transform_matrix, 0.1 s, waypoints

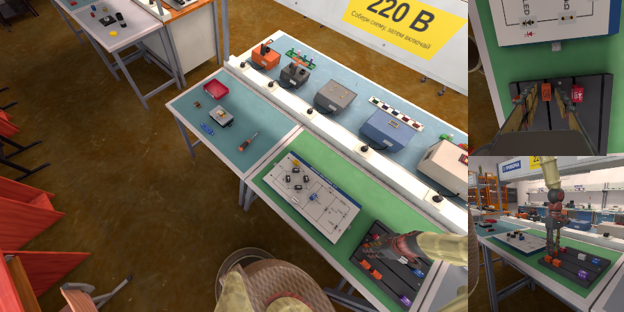R 546 -83 56, -1 0 -100, 99 10 -1, 40. Base. Camera 16 242 1054, 26 38 -89, 82 -57 0
matrix: -0.104 0.994 -0.014 0.546 0.995 0.104 0.001 -0.083 0.003 -0.013 -1.000 0.056; gripper: 0.040
base: 0.000 0.000 0.000

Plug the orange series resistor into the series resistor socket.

matrix: -0.096 0.995 -0.008 0.546 0.995 0.096 -0.001 -0.083 0.000 -0.008 -1.000 0.050; gripper: 0.000
